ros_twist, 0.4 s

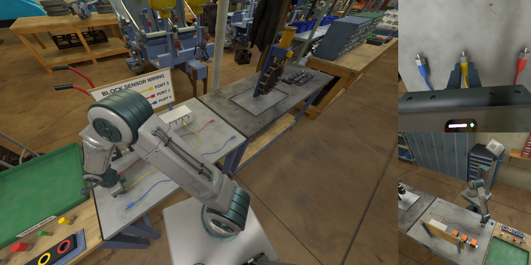R 341 394 19, 0 0 -100, 95 32 0, 13. Base. Camera -3 123 707, 62 -24 -75, -36 -93 0

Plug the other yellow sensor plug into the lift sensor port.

twist: {linear: {x: 0.018, y: 0.000, z: 0.098}, angular: {x: 0.01, y: 0.02, z: -0.45}}
gripper: {position: 0.000}
cmd_vel: {linear: {x: 0.000, y: 0.000}, angular: {z: 0.000}}
